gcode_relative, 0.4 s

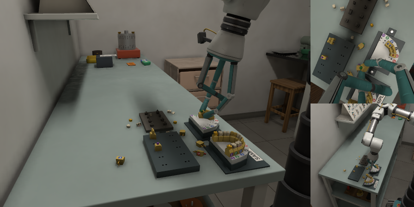R 401 15 86, 24 -10 -96, -97 2 -25, 41, tips 0 53 154, 12 5 200, -13 6 200. Base. Camera 606 518 311, -15 -92 -36, -99 16 -1

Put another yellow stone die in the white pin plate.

G91 G1 X-9.7 Y-53.2 Z-9.9 A4.0 B-21.9 C-3.3 S26.3
